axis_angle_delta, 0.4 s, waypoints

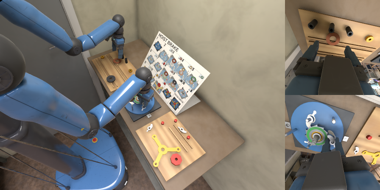R 456 -107 62, 0 0 -100, 43 -90 0, 20. L 508 344 86, -19 0 -98, 1 -100 0, 87. Base. Camera 210 -524 790, 30 52 -80, 86 -51 -1

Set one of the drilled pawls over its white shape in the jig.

right position: 0.0 0.0 -0.8; rotation: 0.28 -0.96 0.00 0.1; gripper: 1.1
left position: 0.1 0.0 0.0; rotation: -0.48 -0.36 0.80 0.7
base: 0.0 0.0 0.0
